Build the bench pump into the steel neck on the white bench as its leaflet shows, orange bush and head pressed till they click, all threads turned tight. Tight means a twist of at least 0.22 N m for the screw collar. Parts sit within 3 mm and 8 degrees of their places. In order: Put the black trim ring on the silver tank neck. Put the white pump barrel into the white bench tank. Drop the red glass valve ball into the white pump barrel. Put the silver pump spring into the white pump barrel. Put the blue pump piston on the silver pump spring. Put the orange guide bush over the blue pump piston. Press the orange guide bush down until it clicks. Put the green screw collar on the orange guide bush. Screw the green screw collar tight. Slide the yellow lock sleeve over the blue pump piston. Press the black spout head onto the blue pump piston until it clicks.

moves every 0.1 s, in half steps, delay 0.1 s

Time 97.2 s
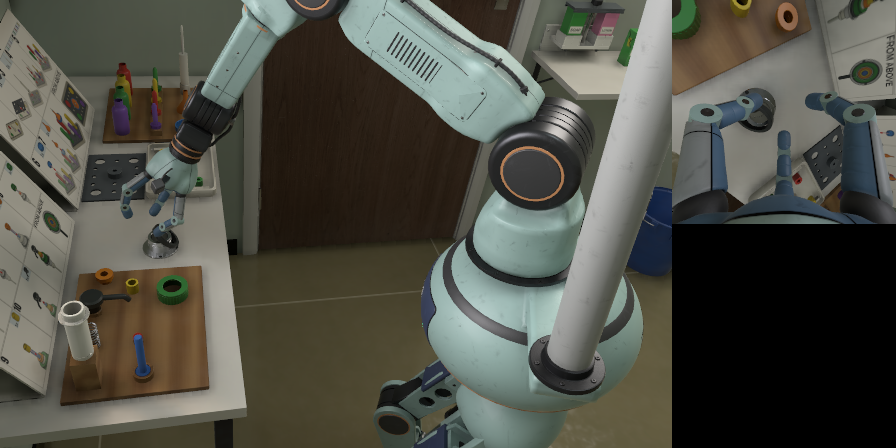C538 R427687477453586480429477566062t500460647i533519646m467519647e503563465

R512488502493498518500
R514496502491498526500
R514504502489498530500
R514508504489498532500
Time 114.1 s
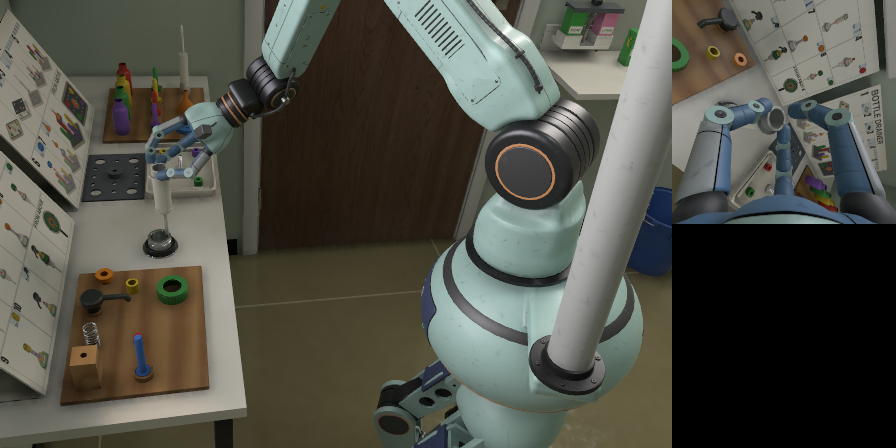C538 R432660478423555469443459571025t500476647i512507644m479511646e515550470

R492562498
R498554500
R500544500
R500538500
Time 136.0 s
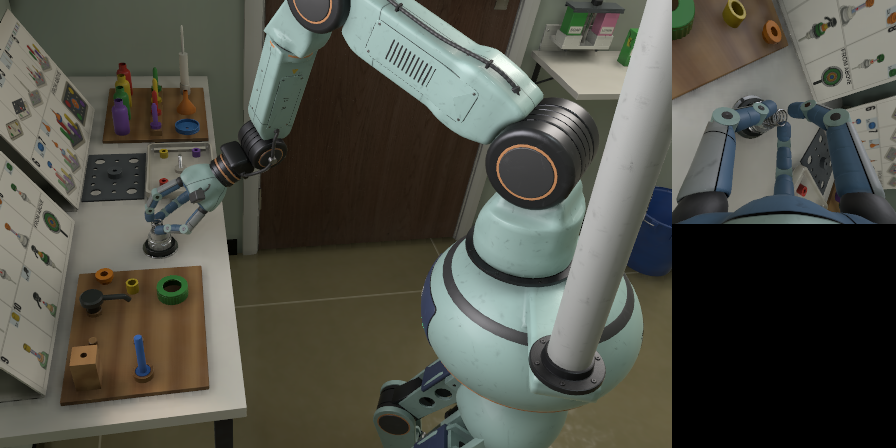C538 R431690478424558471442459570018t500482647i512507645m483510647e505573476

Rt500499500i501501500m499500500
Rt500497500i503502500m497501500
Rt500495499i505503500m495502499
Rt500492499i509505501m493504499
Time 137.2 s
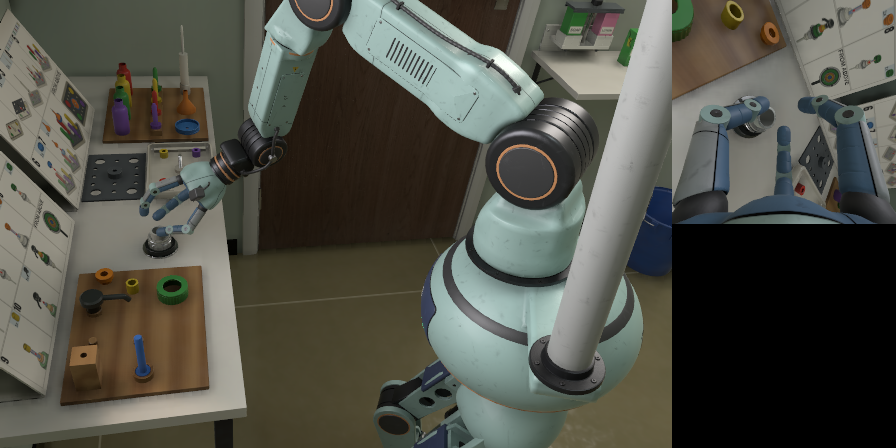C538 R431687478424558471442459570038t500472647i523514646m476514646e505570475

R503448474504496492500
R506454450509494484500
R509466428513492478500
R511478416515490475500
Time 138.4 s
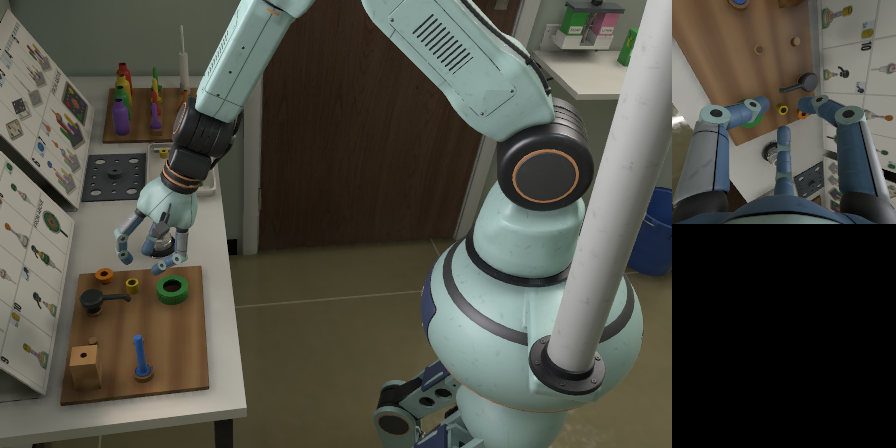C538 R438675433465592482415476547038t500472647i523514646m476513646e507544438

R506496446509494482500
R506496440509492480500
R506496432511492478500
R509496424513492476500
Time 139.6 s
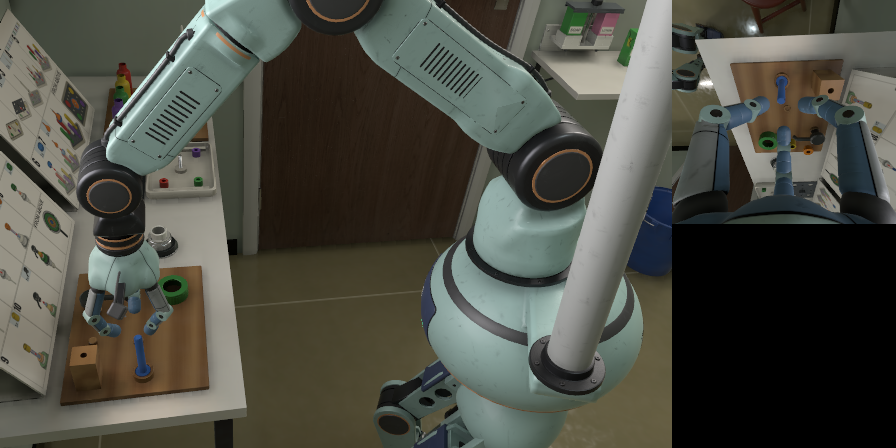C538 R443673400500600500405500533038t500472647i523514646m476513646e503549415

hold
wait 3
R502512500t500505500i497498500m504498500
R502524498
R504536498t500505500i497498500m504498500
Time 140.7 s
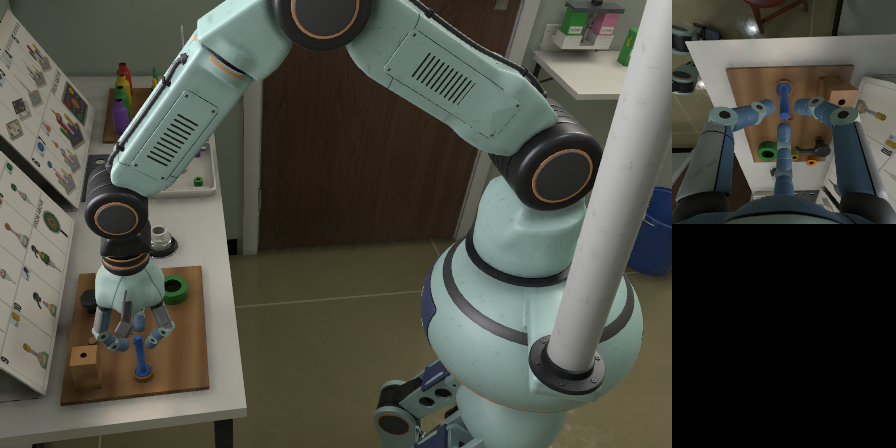C538 R444683399500600500405500532025t500481647i518511646m482510647e500554414

Ri498499500m501499500
R500500500i499500500
Rt500501500
Rt500505500i497498500m504498500
hold
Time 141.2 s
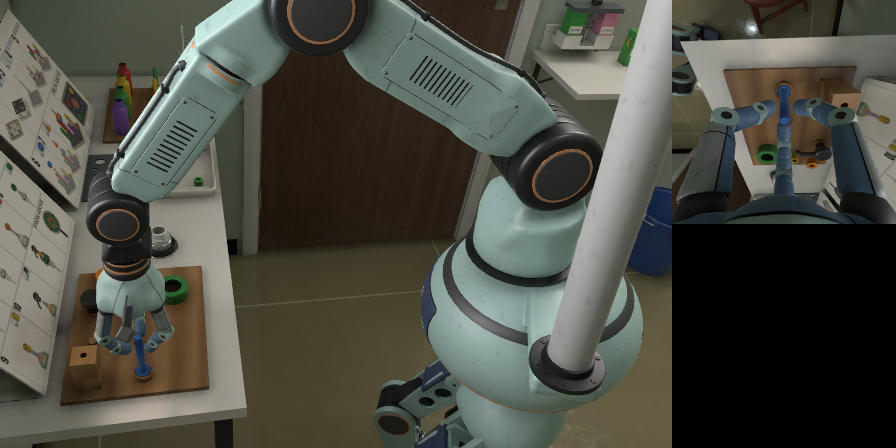C538 R445684400500600500405500532022t500482647i517510646m483509647e499555414

Rt500505500i497498500m504498500
Rt500505500i496498500m504497500
Rt500505500m504497500
Rt500505500i496498500m505497500
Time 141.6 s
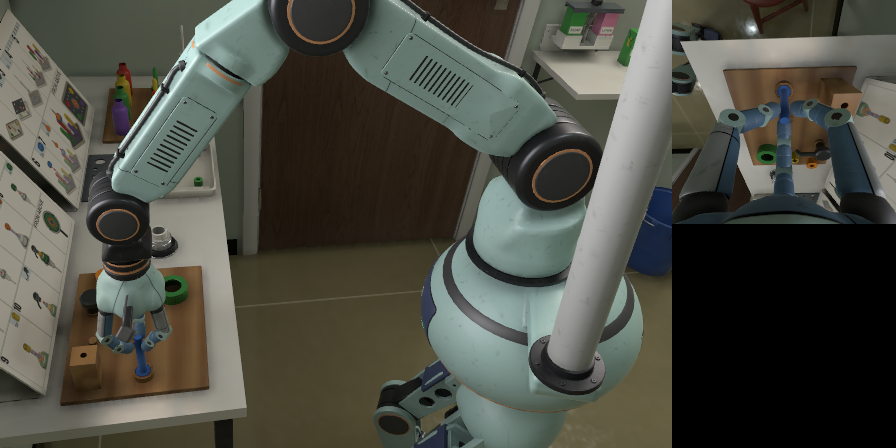C538 R445684400500600500405500532011t500488647i513508646m488507647e499555414

Rt500501500i500499500m501500500
Rt500505497i494496497m507496496
Rt500510494i488493492m513492491
Rt500513493i483491490m517490489
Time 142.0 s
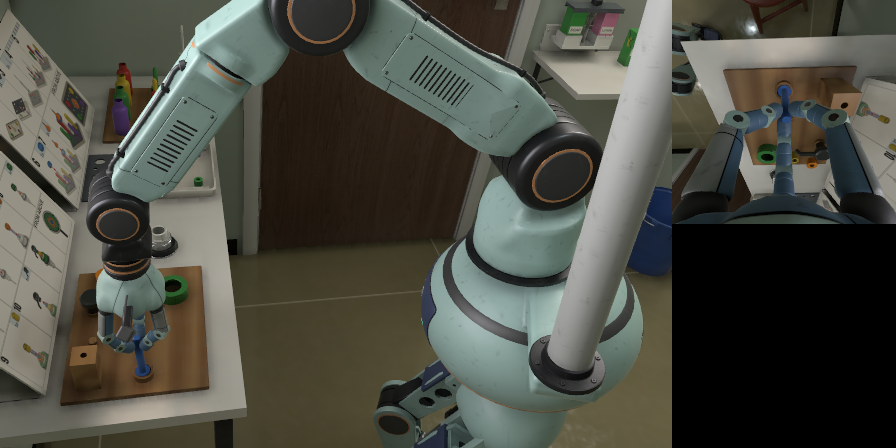C538 R445683400500600500405500532008t500490647i512507646m490506647e499555414

R500498500t500512493
R500490500i485492491m515491490
R500480502
R498464514500502500500
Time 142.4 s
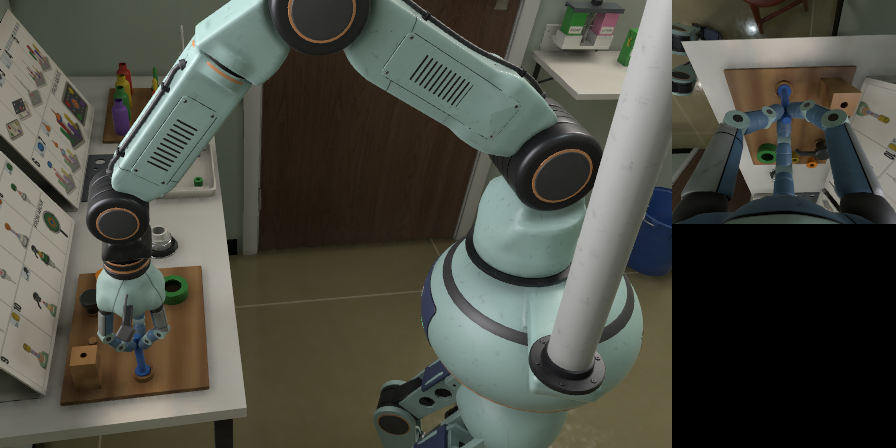C538 R445682400500600500405500532006t500491646i511507646m490505646e500553415

R495456530502504500500
R492468560500508500500
R489486586500512500500
R487494598500514500500
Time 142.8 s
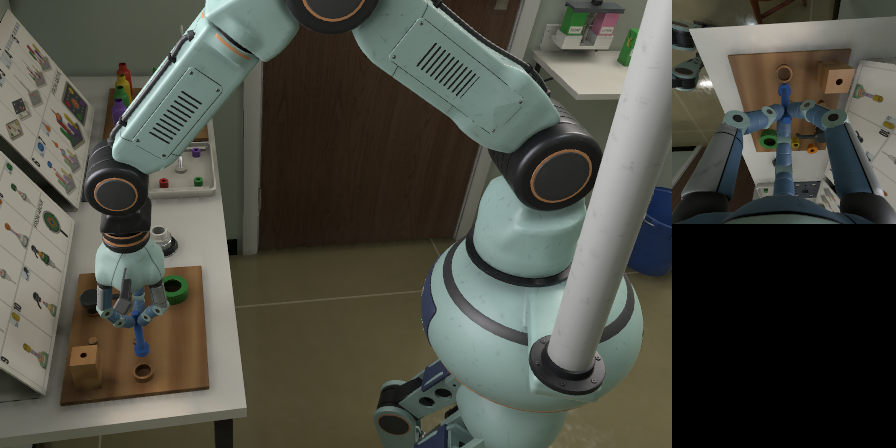C538 R443675409500600500407500536006t500491646i511507646m490505646e502549422

R487496598500512500500
R486496600502512500500
R486496600502514500500
R484494600500514500500
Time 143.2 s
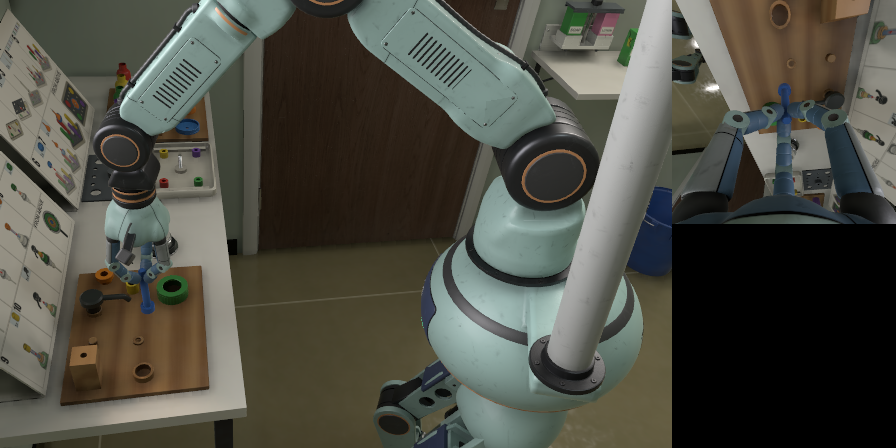C538 R440674433500600500411500546006t500491646i511507646m490505646e502550432

R484494600500512500500
R486496600502512500500
R486496602502514500500
R487496598500514500500
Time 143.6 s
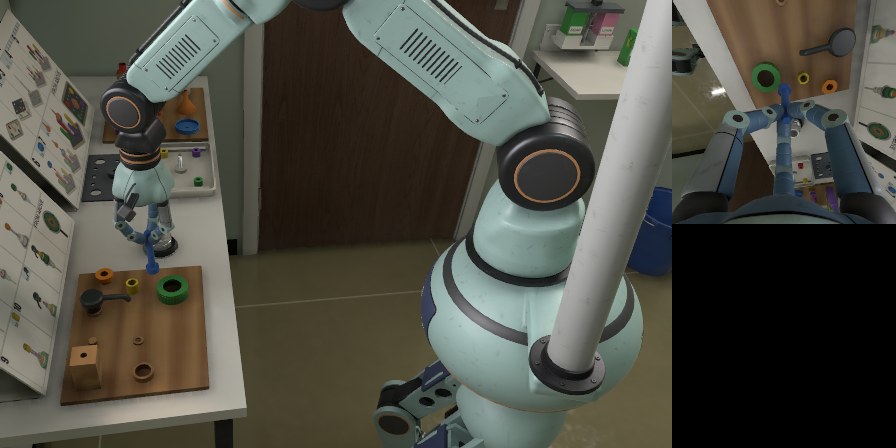C538 R436673452500600500416500554006t500491646i511507646m490505646e501553443

R487496596500512500500
R489496588502510500500
R489496572502510500500
R492498548
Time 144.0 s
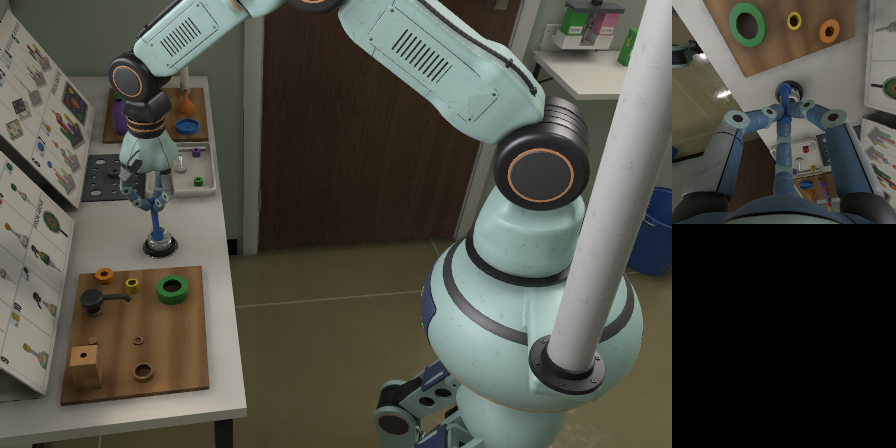C538 R434672472500600500421500561006t500491646i511507646m490505646e501558452

R495498530502504500500
R500500512
hold
R500500500
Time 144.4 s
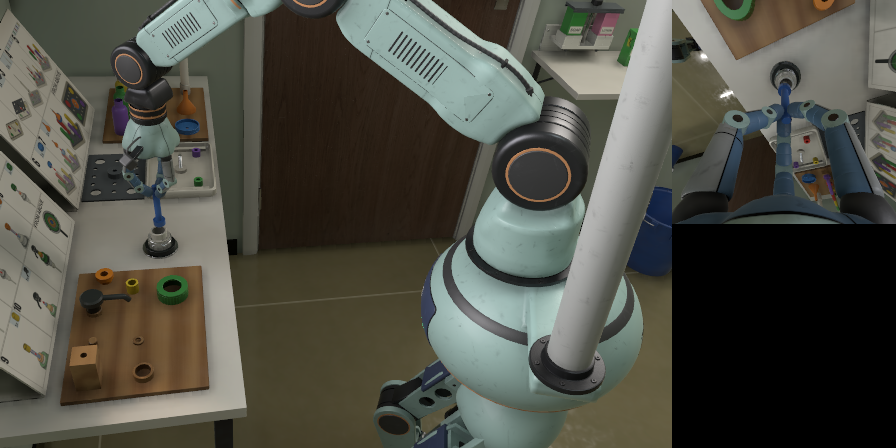C538 R433672478500600500422500563006t500491646i511507646m490505646e500559454

hold
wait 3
R498508498
R494516498
R494520498
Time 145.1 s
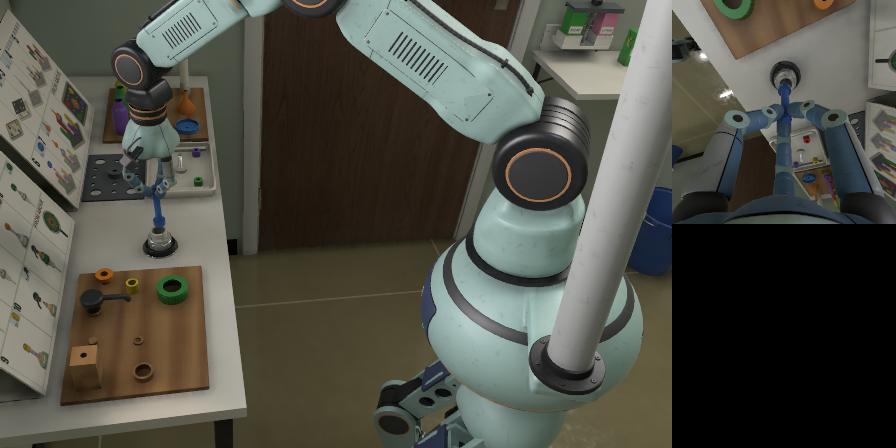C538 R432673477500600500422500563006t500491646i511507646m490505646e500561454

R498518498
R500520500t500511494i484492491m516492490
R500522500
R500532500
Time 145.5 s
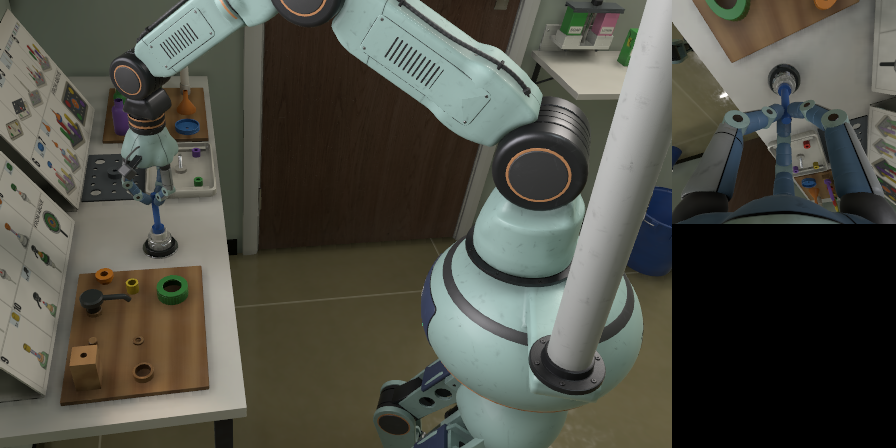C538 R432677477500600500422500563006t500491646i511507646m490506646e498563455

R500540500
R500540500
R500530500
R500526500
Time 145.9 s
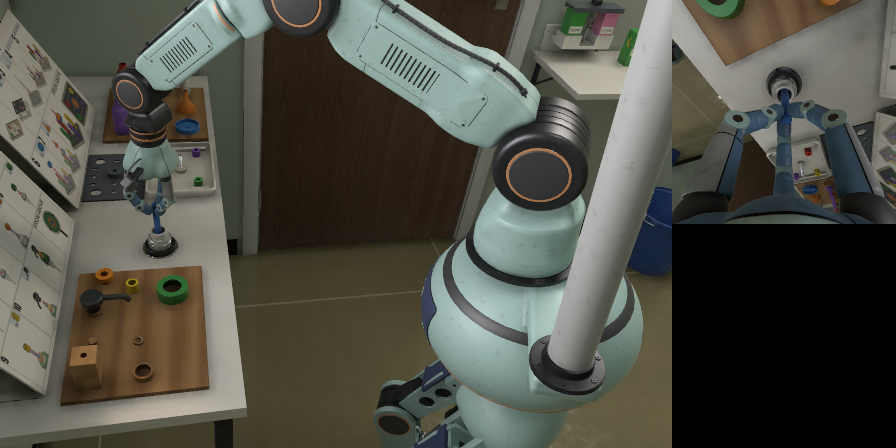C538 R432683477500600500422500563006t500491646i511507646m490506646e497568455

R500520500
R500512500
hold
hold
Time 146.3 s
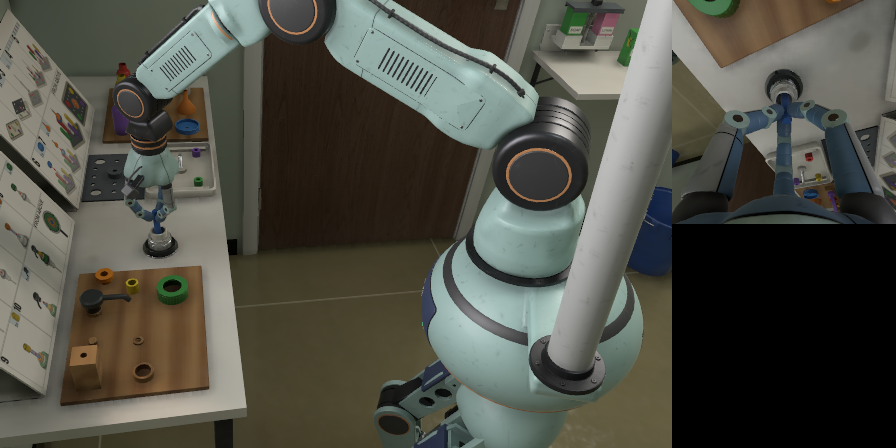C538 R432686477500600500422500563006t500491646i511507646m490506646e496569455

R500502498t500508496i488494493m512493493
R500500500t500503499i496498498m504498498
R500498500t500499500i501500500m499501500
R500496500t500497500i503501500m497502500
R500488500t500495500i504502500m496502500
R498478498t500481500i514509500m486508500
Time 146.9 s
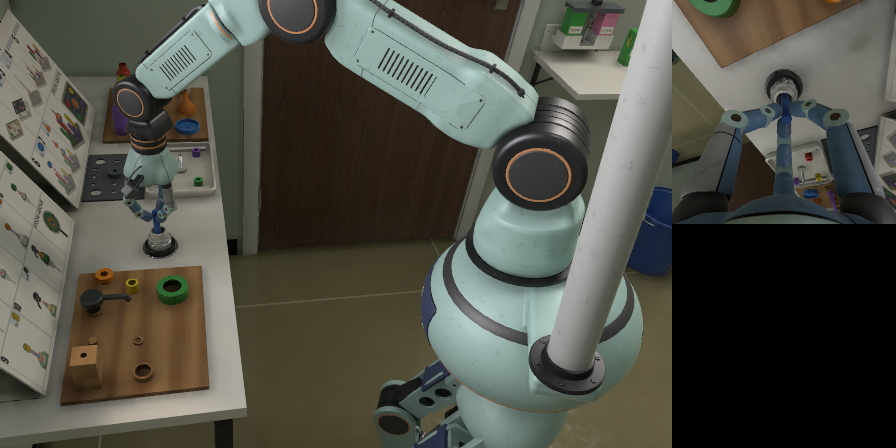C538 R432685477500600500422500563013t500488646i514508646m487507646e497568455

R490464488t500484500i512507500m488507500
R477456471i507504500
R458468446498498500500t500497500
R444490428
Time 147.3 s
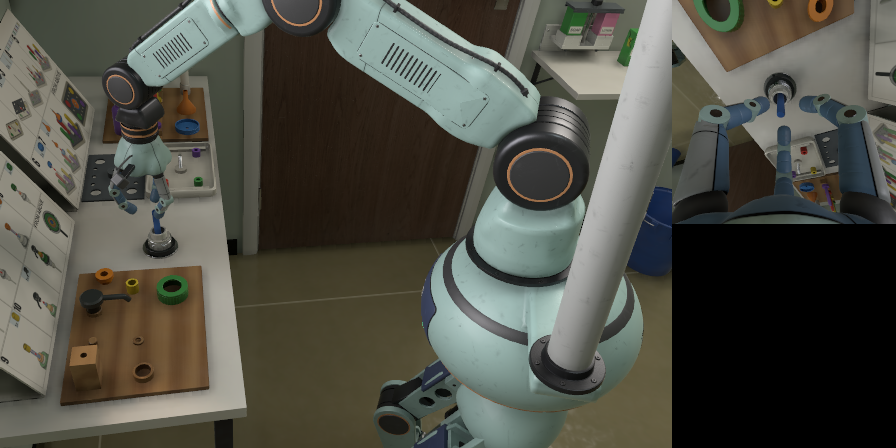C538 R427677471500600500422500563040t500472646i525514646m476514646e496566451

R443518420500498500500
R451542422
R462552435500498500500
R472550447
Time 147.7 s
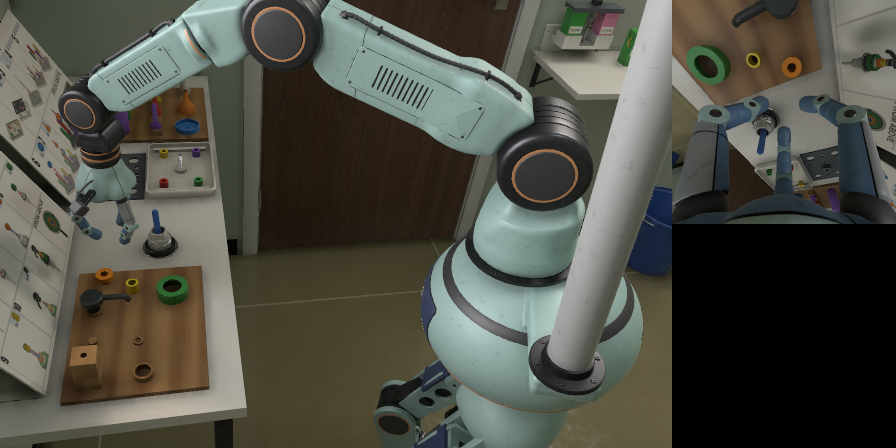C538 R416684454501600500421500562040t500472646i525514646m476514646e490577443

R483538463500498502500
R491524478
R496510492
R498504498
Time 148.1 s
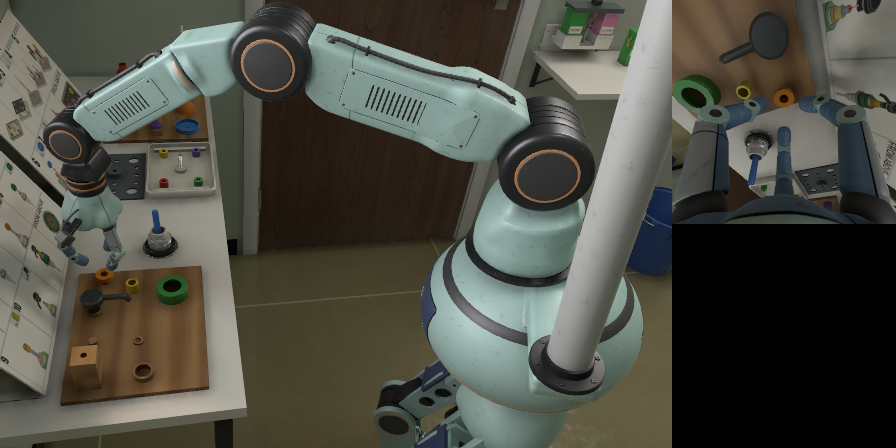C538 R414690449500600500421500561040t500472646i525514646m476514646e488583440

hold
hold
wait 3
R500510500
R500520500
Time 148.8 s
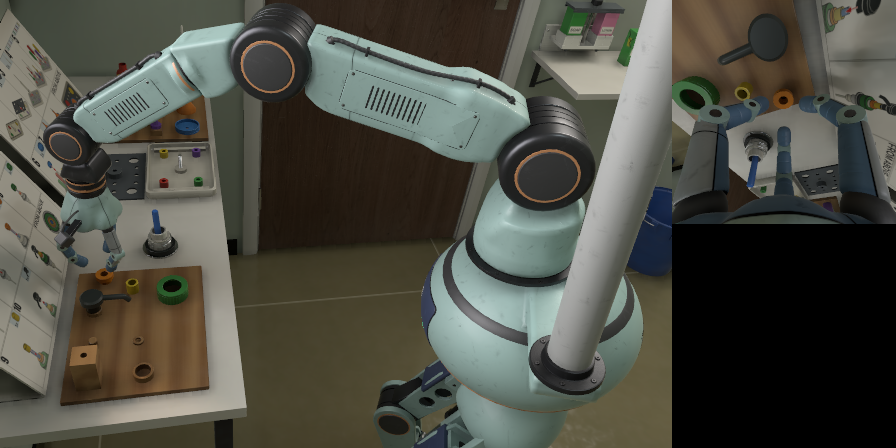C538 R414691449500600500421500561040t500472646i525514646m476514646e488583440

R502534500
R502542500
R502536500
R500524500
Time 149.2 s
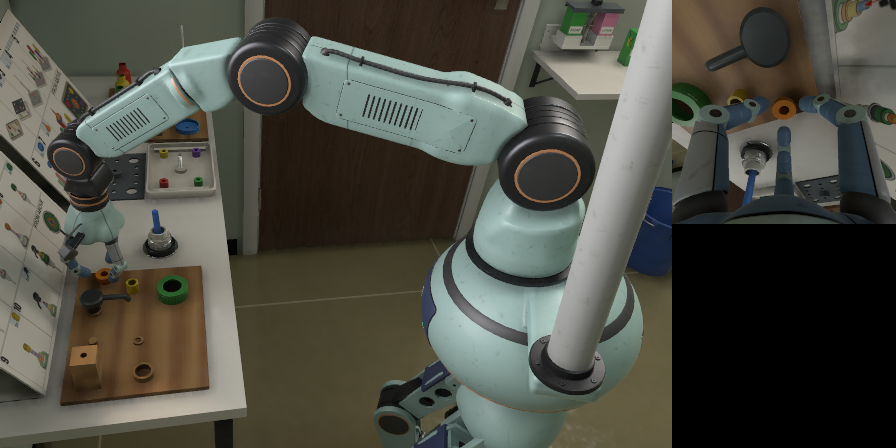C538 R414699449500600500421500561040t500472646i525514646m476514646e487589440

R500512500
hold
hold
hold
Rt500512500i491495500m510494500
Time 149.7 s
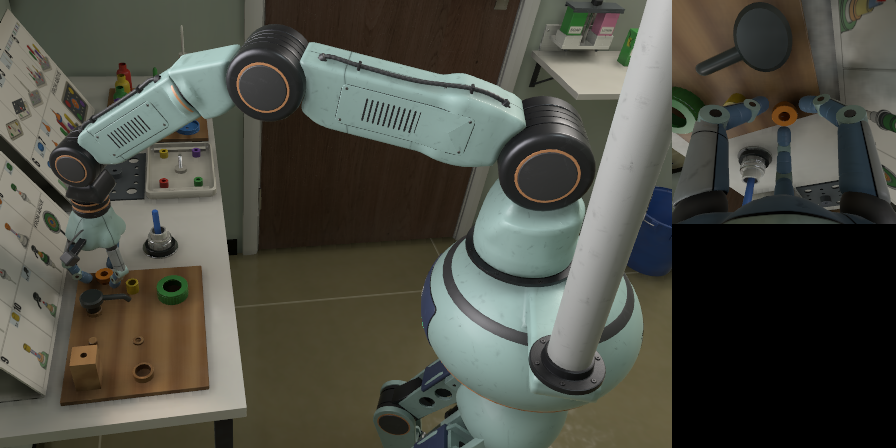C538 R414700449500600500421500561040t500472646i525514646m476514646e487590440

hold
Rt500512500i490495500m510494500
Rt500501499i499499499m502499499
Rt500512493i484491491m516491490
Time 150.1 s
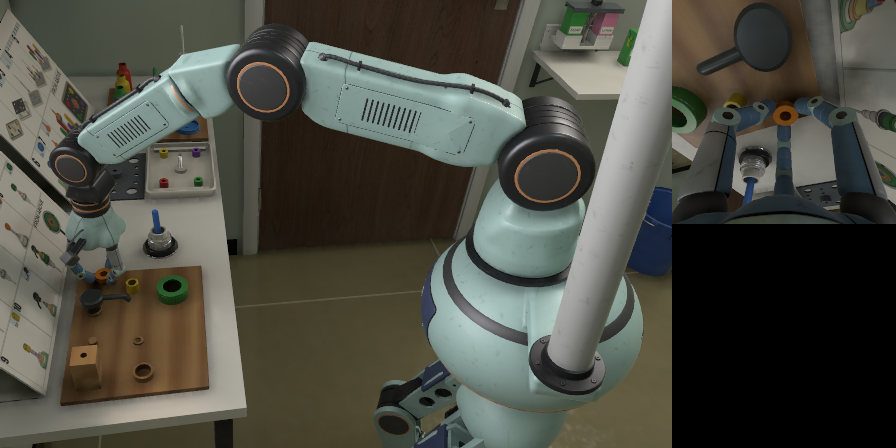C538 R414700449500600500421500561027t500481648i520511648m481511648e487590440

Rt500523486i471483480m530483479
Rt500530481i463479471m537479470
Rm536480471
R500494500t500527483i463480471
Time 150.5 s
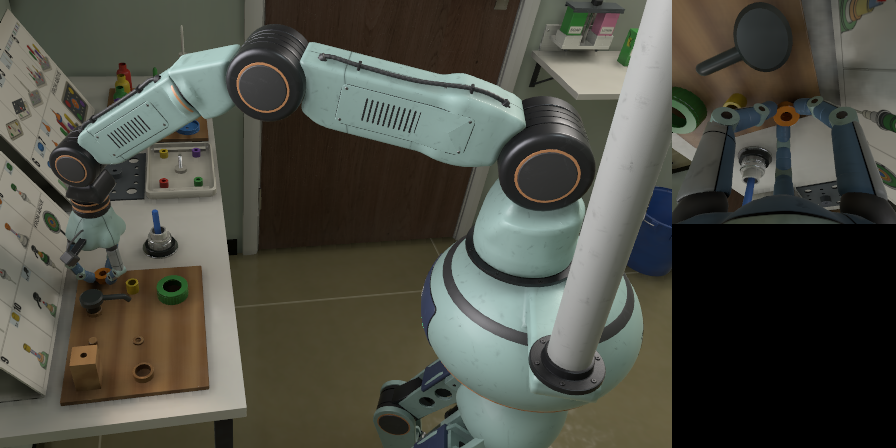C538 R414700449500600500421500561022t500483645i519511646m483509646e487590440

R500482500m536482472
R502460504i464479471
R504436508
R513420520
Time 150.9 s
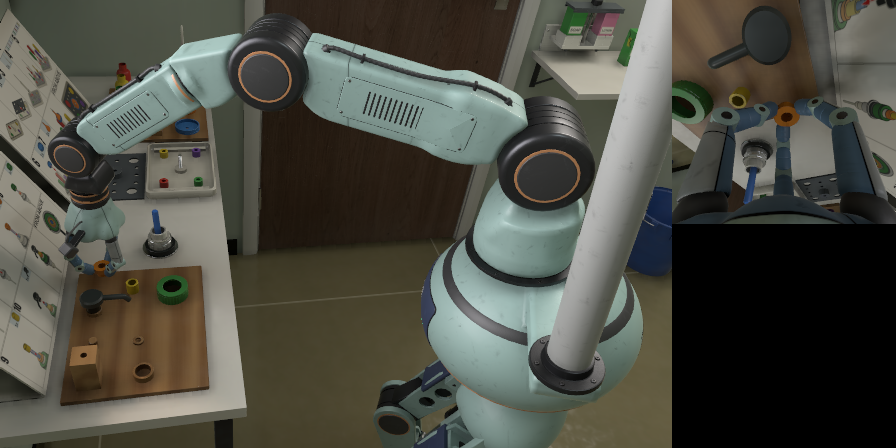C538 R415692450500600500421500561022t500484645i519511646m483509646e488583441

R529416541500498500500
R544430564500496498500
R553456580500494498500
R555478586500494498500
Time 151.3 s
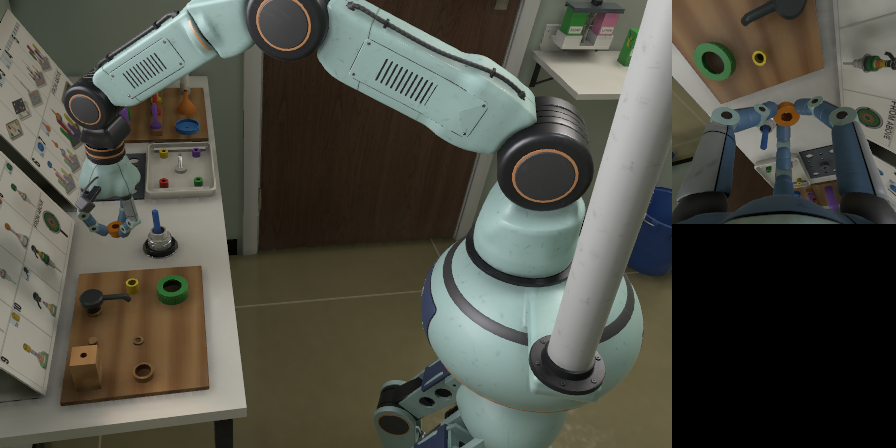C538 R424677465500600500419499558022t500484645i519511646m483509646e495567447

R551492580500494498500t500526484i463479470m537483471
R540500561500496500500
R527502541500498500500
R515500521
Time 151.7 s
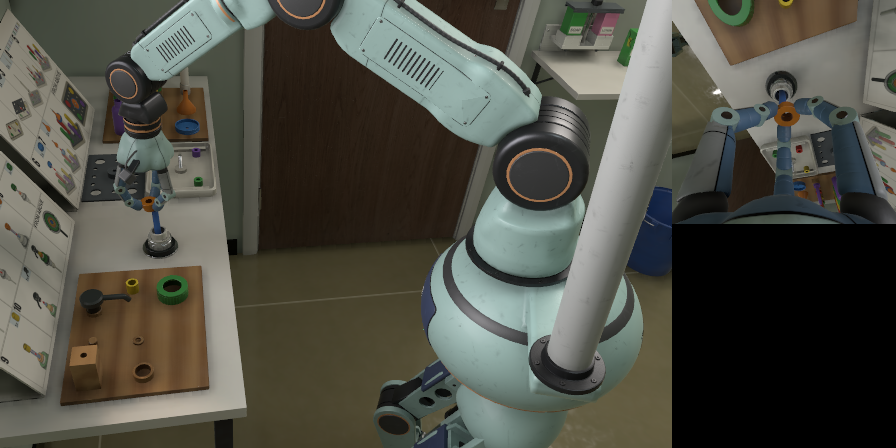C538 R432677476499600500417500556022t500484645i519510646m483510646e499562454

hold
R500500502
hold
hold
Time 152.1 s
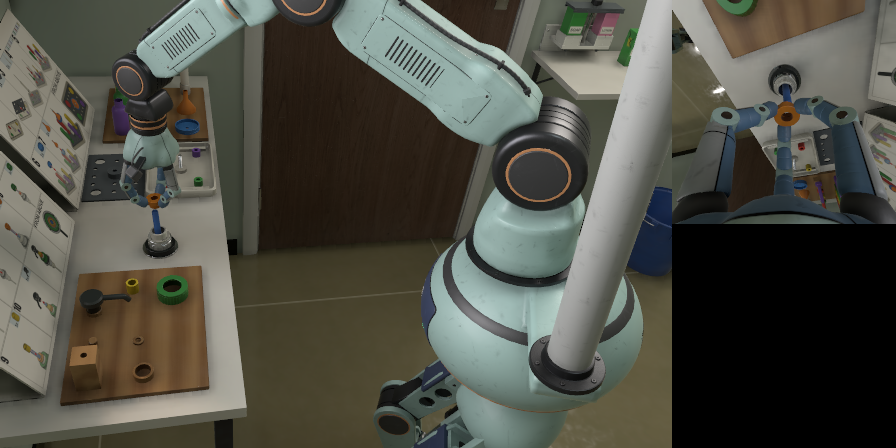C538 R432677477500600500417500556022t500484645i519510646m483510646e499562455

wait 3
R498508500
R496518502t500525485i462480469m537483471
R496522502
R498522502
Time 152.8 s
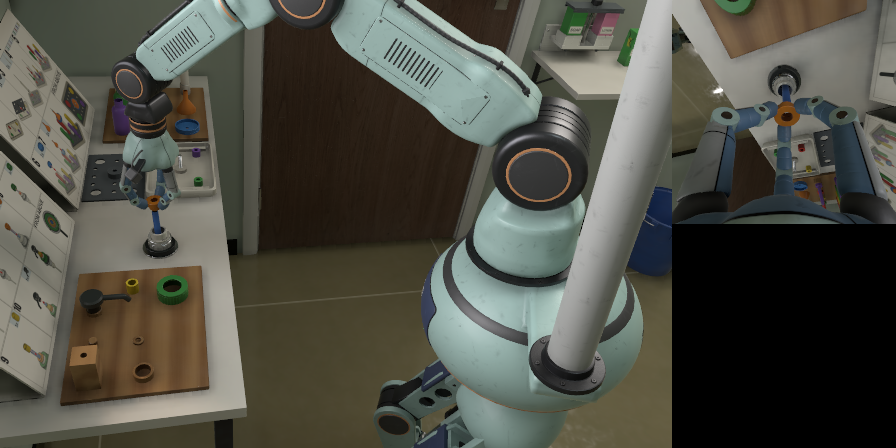C538 R432679477500600500417500556022t500484645i519510646m483510646e498565455

R502528500i462481470
R502536498
R504542498
R504544498
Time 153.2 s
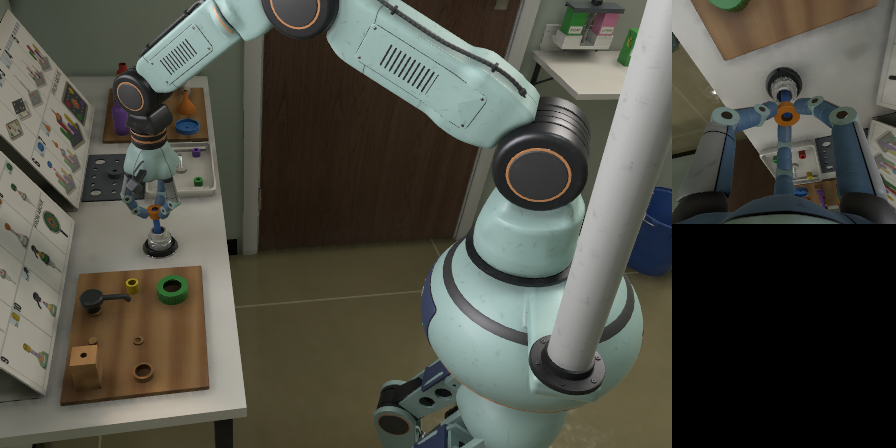C538 R432686477500600500417500556022t500484645i519511646m483510646e496569456

R502536498
R500528498
R500520500
R500522500
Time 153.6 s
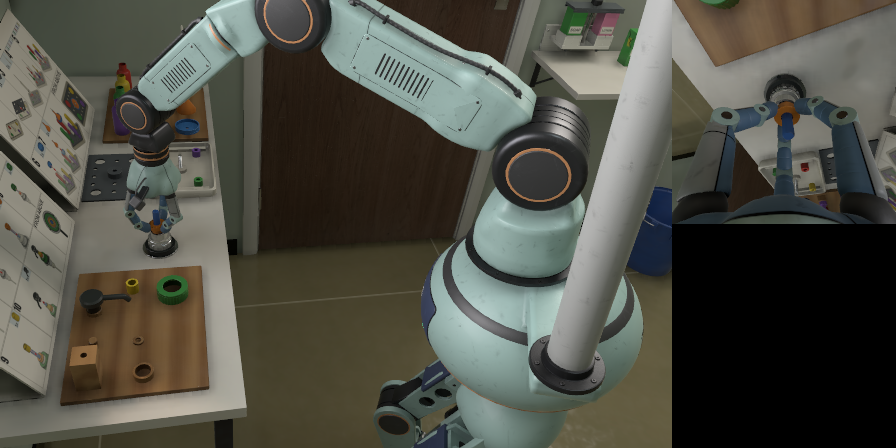C538 R432692477500600500417500556022t500483645i519510646m483510646e495573456

R500526500
R500530500t500527483i465480474m535480472
R500534500
R500536500
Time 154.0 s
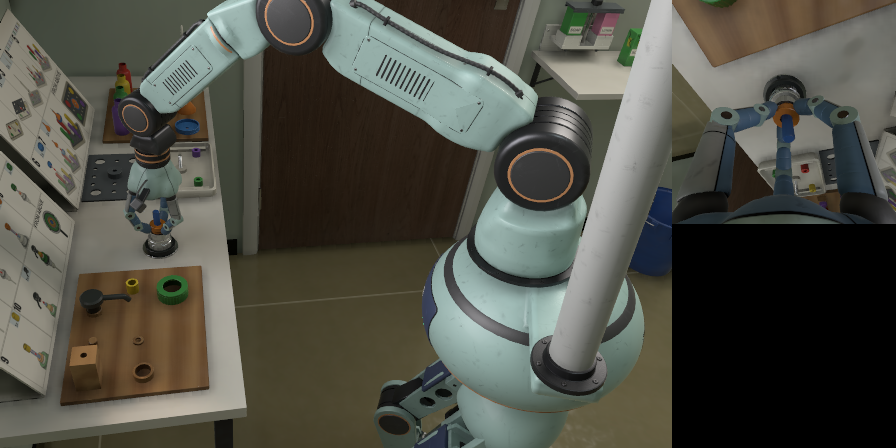C538 R432694477499600500417499556016t500487643i517507644m484506644e495574456

hold
Rt500523485m533484474
hold
hold
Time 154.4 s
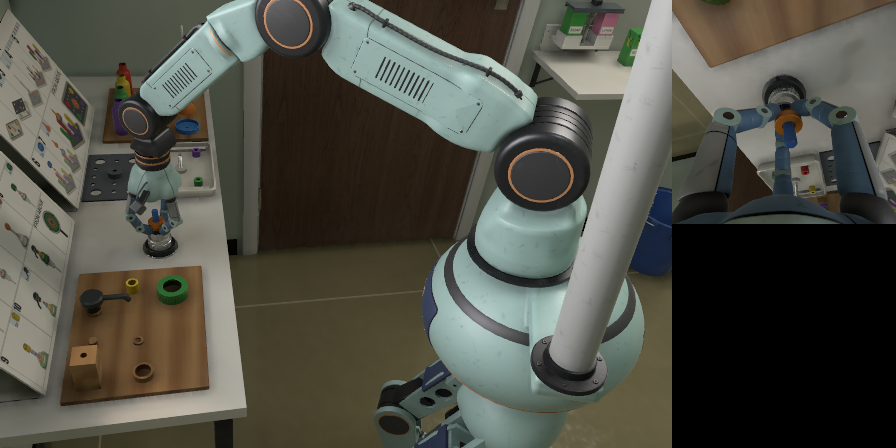C538 R432694477499600500417499556016t500487643i517508644m485506644e495574456

hold
R502532498t500527481i463480469m537481468
R502534498t500530477i459478462m540479461
R502536498t500531476i459478461m541479460
